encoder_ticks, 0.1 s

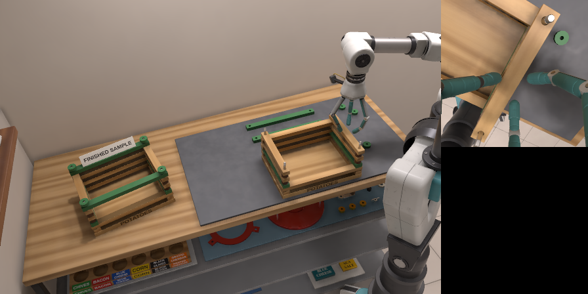R joints 91 78 -76 125 -84 99 -8, 369 -291 155, 2 1 -100, -56 -83 -2, 38, tips 0 -26 199, 22 13 200, -22 12 199. Torso joints 315. Base. Camera -151 800 1144, 55 -50 -66, -74 -67 -11
3081,2931,1187,3471,1087,3171,1956,38,0,-26,199,22,13,200,-22,12,199,315,0,0,2048

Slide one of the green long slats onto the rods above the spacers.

3119,2875,1203,3380,1103,3223,2049,39,0,-27,199,22,13,200,-23,13,200,315,0,0,2048
